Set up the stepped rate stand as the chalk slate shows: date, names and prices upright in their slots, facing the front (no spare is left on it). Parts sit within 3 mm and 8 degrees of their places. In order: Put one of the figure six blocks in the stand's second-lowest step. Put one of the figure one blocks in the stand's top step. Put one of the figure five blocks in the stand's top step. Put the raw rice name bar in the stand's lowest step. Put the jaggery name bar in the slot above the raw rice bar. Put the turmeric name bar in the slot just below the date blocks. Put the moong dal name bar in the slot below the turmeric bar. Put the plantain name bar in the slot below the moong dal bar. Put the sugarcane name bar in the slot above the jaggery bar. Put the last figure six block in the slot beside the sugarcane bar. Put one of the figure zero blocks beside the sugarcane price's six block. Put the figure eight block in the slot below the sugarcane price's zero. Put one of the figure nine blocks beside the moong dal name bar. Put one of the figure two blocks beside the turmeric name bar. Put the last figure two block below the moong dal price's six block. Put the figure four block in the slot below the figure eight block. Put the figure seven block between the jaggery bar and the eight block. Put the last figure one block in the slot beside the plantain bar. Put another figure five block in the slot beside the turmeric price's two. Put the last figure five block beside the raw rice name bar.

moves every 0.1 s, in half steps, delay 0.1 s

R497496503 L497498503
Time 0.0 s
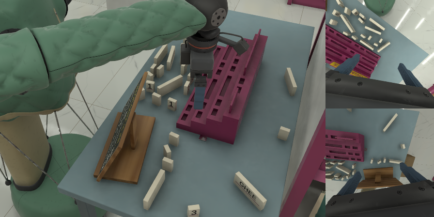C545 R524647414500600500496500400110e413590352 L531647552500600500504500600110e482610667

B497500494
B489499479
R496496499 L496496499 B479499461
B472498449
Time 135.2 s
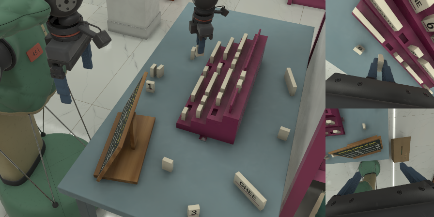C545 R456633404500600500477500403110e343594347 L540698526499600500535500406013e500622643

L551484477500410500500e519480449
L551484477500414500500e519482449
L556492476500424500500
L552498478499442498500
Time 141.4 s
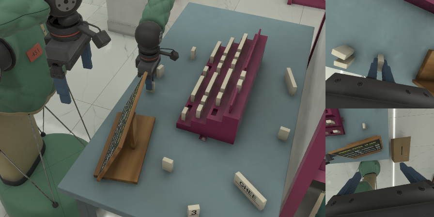C545 R455633404500600500477500403110e344594348 L492715495500600500471500404013e513624614

L502452499500504500500
L519436484500518500500
L537434469500536500500
L550454459500560500500e512508470
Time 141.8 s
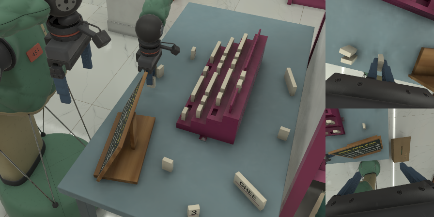C545 R455633404500600500477500403110e343594348 L494706493500600500463500407013e512621613

L554478458500580500500e518522464
L554494458499588498500e521532462
L553496459499590498500e521536462
L551496460499592498500e520536460
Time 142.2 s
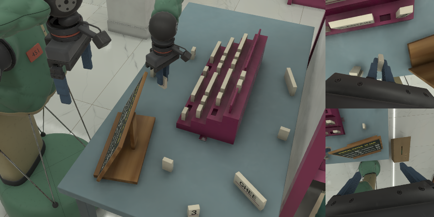C545 R456633404500600500477500403110e344594348 L506702484500600500420500440013e515625607

L550498459500592500500e521538457
L550496459498590501500e519536458
L552498458497588499500e518536457
L552504458499576498500e516534453
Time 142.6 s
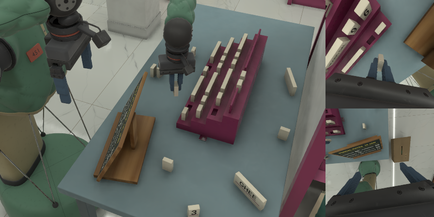C545 R455633404500600500477500403110e343594348 L516701475499600500400499502013e519632599

L549510461499558498500e515532454
L533520473500534500500
L516522488499514498500
L502516499
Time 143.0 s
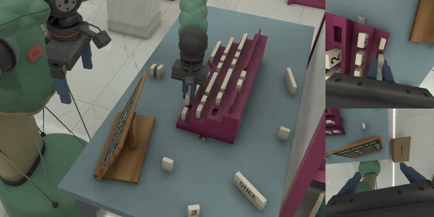C545 R456633404500600500477500403110e343594348 L525705467499600500407499537013e521636593

hold
L498498504
hold
hold
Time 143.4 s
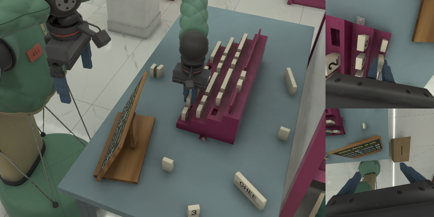C545 R455633404500600500477500403110e343594348 L525706467500600500407500537013e521637593

L499502503
L500506504
L499514505
L498522504
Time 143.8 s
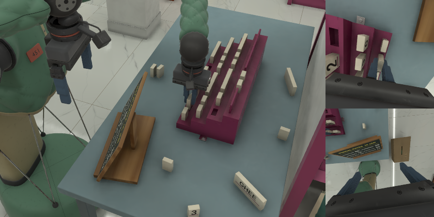C545 R455633404500600500477500403110e343594348 L526708468500600500407500537013e521638593

L498524501
L498518501
hold
hold
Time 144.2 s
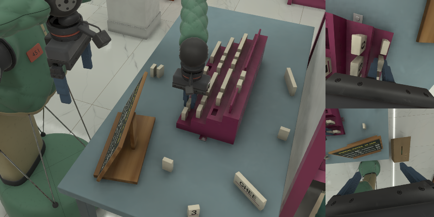C545 R456633404500600500477500403110e343594348 L525712468500600500407500537013e522640593

L499498503
hold
L499498503500500500514
hold
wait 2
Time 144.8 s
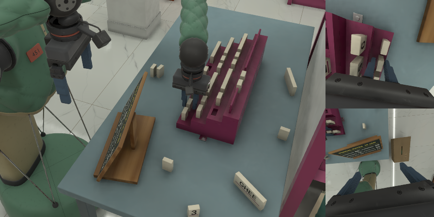C545 R456633404500600500477500403110e343594348 L526713468500600500407500537027e522640593

L498494501
L497476499
L495454491500496500500
L484446458500480500500
L474450425500460500503e499468419
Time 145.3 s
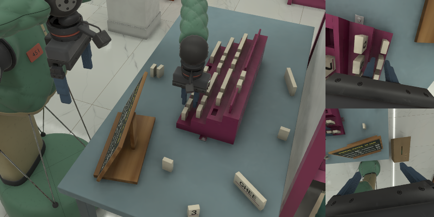C545 R456633404500600500477500403110e343594348 L525707466500600500406500535027e521637590

L468468407500440500500e497470397
L468482407500426500500e494476401
L469490409500418500500e492484397
L469492413497418499500e488484402
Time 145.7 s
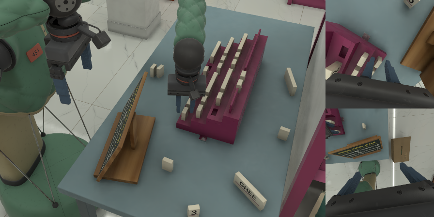C545 R455633404500600500477500403110e344593348 L519702447500600501400500490030e520630570

L468492412497416499500e485484400
L467492410499416498500
L470492411500420500500
L468494407500422500500
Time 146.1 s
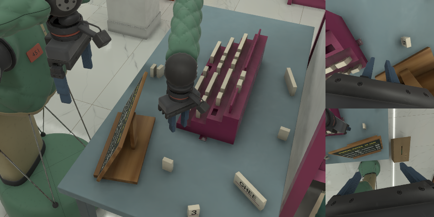C545 R455633404500600500477500403110e344593348 L513701428500600501423500436030e516625550

L470498415500438500500
L472504426499458498500
L481516453497478499500
L490522480
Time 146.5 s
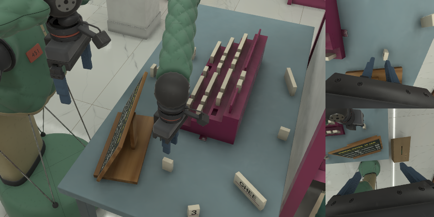C545 R455633404500600500477500403110e344593348 L507702411500600501454501411030e511625535

L499516498
hold
L498498501
hold
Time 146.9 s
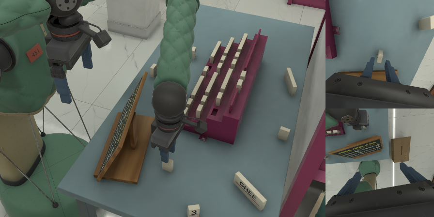C545 R456633404500600500477500403110e344593348 L507705409500600500455500411030e511626534

hold
hold
L498510501500494500500
L498522501500488500500
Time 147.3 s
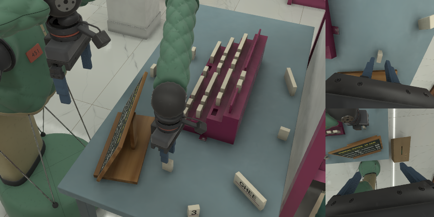C545 R455633404500600500477500403110e344593348 L507705409500600500455500411030e511626534

L497536499
L498538501
L499536503
L499524503500500500470
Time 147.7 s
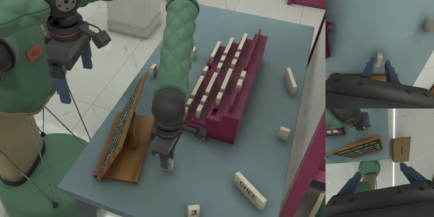C545 R455633404500600500477500403110e344593348 L507713409500600500459500409030e512630532

L498510504
hold
hold
L498494501
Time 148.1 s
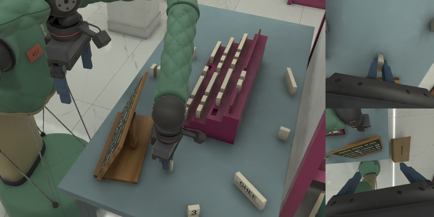C545 R455633404500600500477500403110e344593348 L507715409500600500460500409013e512631532

L498474501e494492490
L503448505499496498500
L519422524499484498500
L537416546500468500500
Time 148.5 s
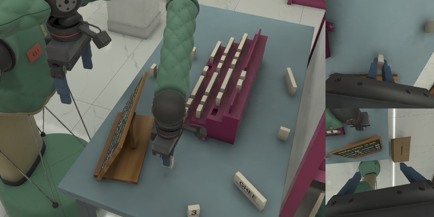C545 R455633404500600500477500403110e344593348 L508707410500600500464500407013e511625535

L552430560500442500500
L558456566500422500500
L557470564501414502500
L556472562501412502500
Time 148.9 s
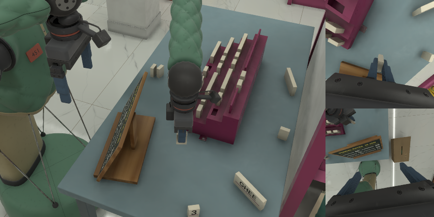C545 R456633404500600500477500403110e344593348 L519696423500600500513500401013e512617547

L557472564500410500500
L556472567500410500500e493466539
L559472567500408500500
L558472566502414499500
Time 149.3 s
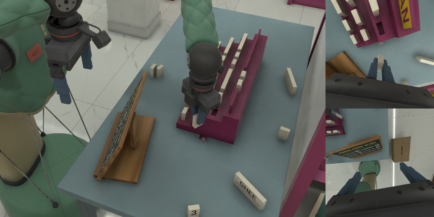C545 R455633404500600500477500403110e343593348 L532691436500600500571500429013e510608558

L557478564502428499500
L555484561500446500500
L537504543500472500500
L519516524500490500500
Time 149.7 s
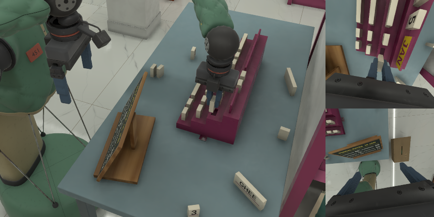C545 R455633404500600500477500403110e344593348 L543689447500600500593500462013e509604567

L502516508
hold
L497498502
hold
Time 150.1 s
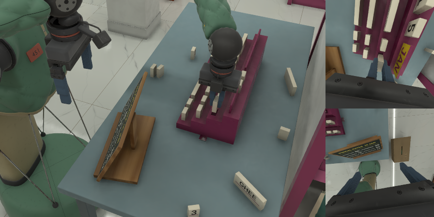C545 R455633404500600500477500403110e343593348 L543691448500600500593500463013e510605567

hold
hold
L498496501
hold
hold
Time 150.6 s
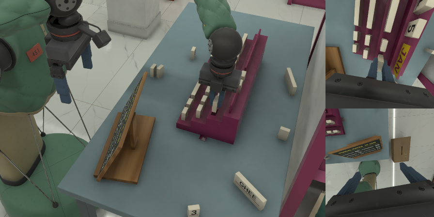C545 R456633404500600500477500403110e344593348 L543691448500600500593500463013e510605567

hold
L498500504
L499506503500498500500
L499516503
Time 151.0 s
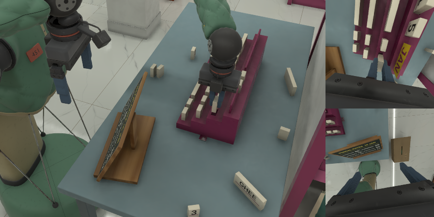C545 R455633404500600500477500403110e343593348 L543692448500600500593500463013e510605567

L498522501
L497522502
L498516501
L499506503
